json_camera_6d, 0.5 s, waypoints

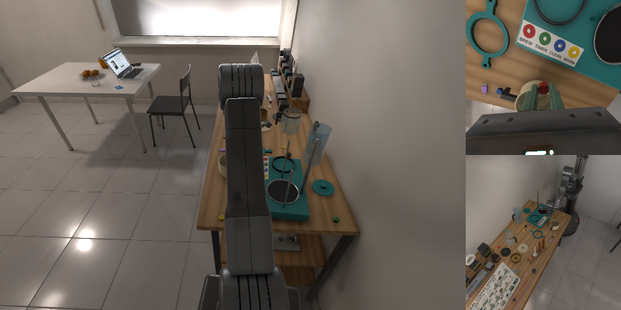R 65 -6 1013, 0 77 64, 35 60 -72, 21. Base. Camera 780, 0 -77 -64
{"arm": {"position": [0.065, -0.006, 1.013], "rotation": [0.935, -0.224, 0.275, 0.354, 0.601, -0.716], "gripper": 0.021}, "base": [0.000, 0.000, 0.000]}

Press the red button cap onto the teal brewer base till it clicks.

{"arm": {"position": [0.153, -0.015, 1.076], "rotation": [0.987, -0.096, 0.125, 0.157, 0.637, -0.755], "gripper": 0.000}, "base": [0.000, 0.000, 0.000]}
